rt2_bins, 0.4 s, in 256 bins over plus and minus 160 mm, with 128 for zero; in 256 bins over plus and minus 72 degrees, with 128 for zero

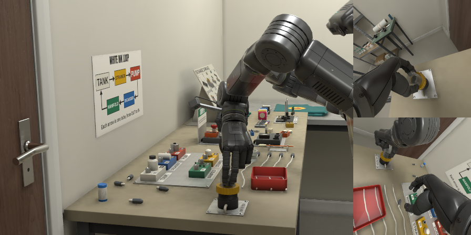R 433 -155 154, 0 0 -100, 76 65 0, 42, tips 15 18 124, 24 75 125, 6 75 125, -10 40 66, -21 39 60. L 449 85 83, 7 2 -100, 15 -99 -1, 31, tips 15 -23 124, 25 -68 125, 6 -69 125, -10 -40 58, -21 -40 53. Base. Camera 427 1301 445, 12 -98 -17, -99 -12 -2

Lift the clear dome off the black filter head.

0 128 128 128 128 128 128 145 128 128 128 128 128 128 128 128 128 128 128 128 128 128 128 128 128 138 128 128 130 212 128 128 128 128 128 128 128 128 128 128 128 128 128 127 127 128 128 128
